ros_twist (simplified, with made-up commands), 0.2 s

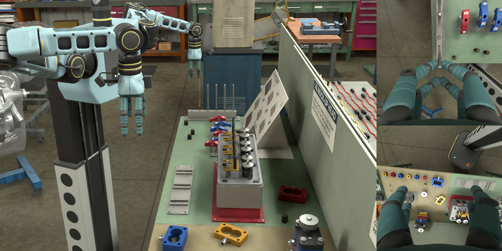R 329 -290 399, 0 0 -100, -44 90 0, 112, tips 19 -66 131, 19 66 131, -19 66 131, -19 -66 131. L 89 665 235, 0 -1 -100, 34 -94 1, 3, tips 19 10 131, 19 -9 131, -19 -5 131, -19 7 130. Base. Camera 896 -1171 831, -39 83 -40, 91 41 -2

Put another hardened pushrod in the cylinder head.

right_twist: {linear: {x: 0.000, y: 0.000, z: 0.000}, angular: {x: 0.00, y: 0.00, z: 0.00}}
right_gripper: {position: 0.112}
right_thumb: {thumb_x: 0.000, thumb_y: 0.000, thumb_z: 0.000}
right_index: {index_x: 0.000, index_y: 0.000, index_z: 0.000}
right_middle: {middle_x: 0.000, middle_y: 0.000, middle_z: 0.000}
right_ring: {ring_x: 0.000, ring_y: 0.000, ring_z: 0.000}
left_twist: {linear: {x: 0.000, y: 0.000, z: 0.000}, angular: {x: 0.00, y: 0.00, z: 0.00}}
left_gripper: {position: 0.000}
left_thumb: {thumb_x: 0.000, thumb_y: 0.000, thumb_z: 0.000}
left_index: {index_x: 0.000, index_y: 0.000, index_z: 0.000}
left_middle: {middle_x: 0.000, middle_y: 0.000, middle_z: 0.000}
left_ring: {ring_x: 0.000, ring_y: 0.000, ring_z: 0.000}
cmd_vel: {linear: {x: 0.000, y: 0.000}, angular: {z: 0.00}}
